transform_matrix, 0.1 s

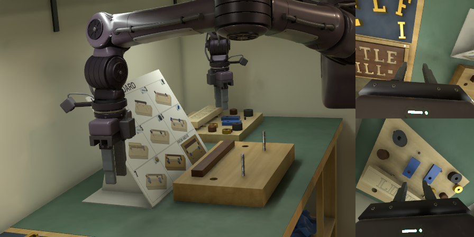R 518 -494 90, 0 0 -100, -62 79 0, 40. L 516 419 146, 0 0 -100, 0 -100 0, 42. Base. Camera 31 1461 514, 31 -92 -22, -95 -30 -6
right matrix: -0.788 -0.616 0.002 0.518 -0.616 0.788 0.004 -0.494 -0.004 0.002 -1.000 0.090; gripper: 0.040
left matrix: 1.000 0.000 -0.003 0.516 0.000 -1.000 0.001 0.419 -0.003 -0.001 -1.000 0.146; gripper: 0.042
base: 0.000 0.000 0.000

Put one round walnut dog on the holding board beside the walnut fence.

right matrix: -0.788 -0.616 0.002 0.511 -0.616 0.788 0.001 -0.544 -0.002 -0.001 -1.000 0.090
left matrix: 1.000 0.000 -0.004 0.516 0.000 -1.000 0.001 0.419 -0.004 -0.001 -1.000 0.146
